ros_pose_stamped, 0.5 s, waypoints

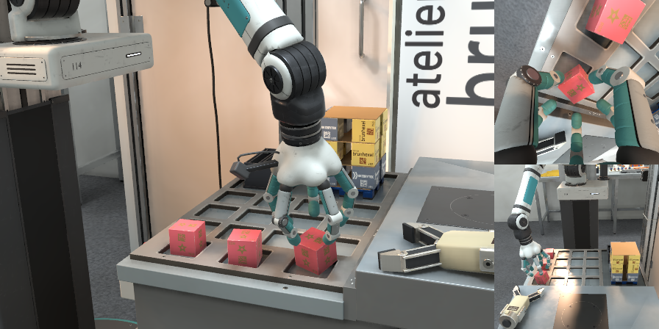R 667 -123 81, 2 22 -98, 34 92 21, 68, tips 0 -42 146, 40 -13 146, 25 33 146, -25 34 147, -40 -13 147. Base. Camera 978 -974 446, -43 86 -28, 90 43 -4
pose: {position: {x: 0.6667, y: -0.1233, z: 0.0810}, orientation: {x: -0.172, y: -0.979, z: -0.109, w: 0.009}}
gripper: {position: 0.0679}
thumb: {thumb_x: 0.0000, thumb_y: -0.0421, thumb_z: 0.1465}
index: {index_x: 0.0397, index_y: -0.0130, index_z: 0.1461}
middle: {middle_x: 0.0246, middle_y: 0.0334, middle_z: 0.1464}
ring: {ring_x: -0.0248, ring_y: 0.0342, ring_z: 0.1467}
little: {little_x: -0.0403, little_y: -0.0128, little_z: 0.1467}
base: {forward: 0.0000, left: 0.0000, turn_left: 0.000}

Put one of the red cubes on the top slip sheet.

pose: {position: {x: 0.6679, y: -0.1163, z: 0.0616}, orientation: {x: -0.168, y: -0.979, z: -0.117, w: 0.015}}
gripper: {position: 0.0578}
thumb: {thumb_x: 0.0000, thumb_y: -0.0371, thumb_z: 0.1465}
index: {index_x: 0.0357, index_y: -0.0120, index_z: 0.1471}
middle: {middle_x: 0.0216, middle_y: 0.0294, middle_z: 0.1464}
ring: {ring_x: -0.0218, ring_y: 0.0302, ring_z: 0.1467}
little: {little_x: -0.0353, little_y: -0.0118, little_z: 0.1467}
